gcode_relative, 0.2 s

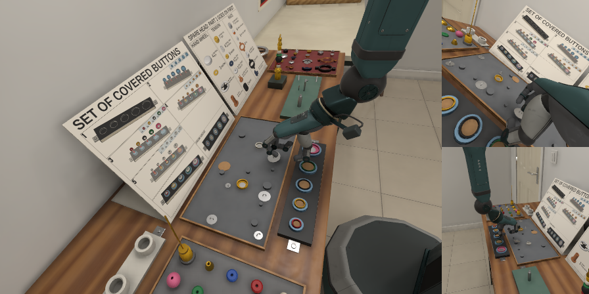R 433 272 43, -1 15 -99, 92 40 5, 22, tips 17 21 107, 17 72 108, 6 44 74. Camera 253 643 474, 55 -49 -68, -74 -67 -12

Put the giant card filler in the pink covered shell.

G91 G1 X25.2 Y15.8 Z0.3 A-3.7 B-2.2 C5.5 S22.5
